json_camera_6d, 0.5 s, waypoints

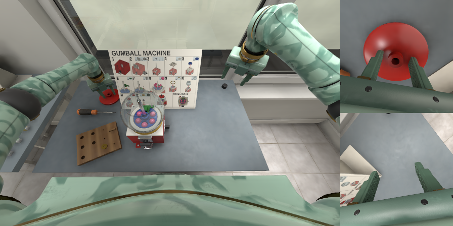R 264 -143 472, 9 34 94, 87 44 -24, 69. L -367 -113 680, -2 51 86, 87 -42 27, 50. Base. Head 0 60. Camera 557, 0 -50 -86
{"right": {"position": [0.264, -0.143, 0.472], "rotation": [0.492, -0.833, 0.251, 0.865, 0.438, -0.244], "gripper": 0.069}, "left": {"position": [-0.367, -0.113, 0.680], "rotation": [-0.501, -0.748, 0.435, 0.865, -0.424, 0.267], "gripper": 0.050}, "base": [0.000, 0.000, 0.000], "head": [-0.007, 1.042]}

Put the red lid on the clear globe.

{"right": {"position": [0.264, -0.143, 0.472], "rotation": [0.492, -0.833, 0.252, 0.865, 0.438, -0.244], "gripper": 0.069}, "left": {"position": [-0.367, -0.113, 0.680], "rotation": [-0.501, -0.746, 0.440, 0.866, -0.427, 0.261], "gripper": 0.017}, "base": [0.000, 0.000, 0.000], "head": [-0.007, 1.042]}
